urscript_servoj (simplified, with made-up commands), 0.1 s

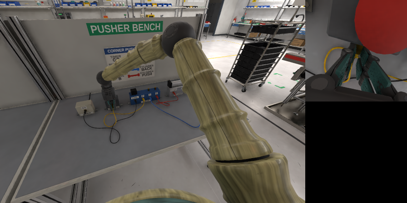R joints 119 3 44 81 -48 -58 49, 809 97 876, 0 -1 -100, 8 -100 1, 12. Torso joints 567. Base. Camera 130 -23 1427, 76 -20 -62, -25 -97 0
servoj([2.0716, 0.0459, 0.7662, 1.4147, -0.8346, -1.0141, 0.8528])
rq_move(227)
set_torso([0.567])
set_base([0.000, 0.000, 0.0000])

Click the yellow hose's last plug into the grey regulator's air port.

servoj([2.0646, 0.0424, 0.7634, 1.3915, -0.8472, -0.9987, 0.8414])
rq_move(255)
set_base([0.000, 0.000, 0.0005])
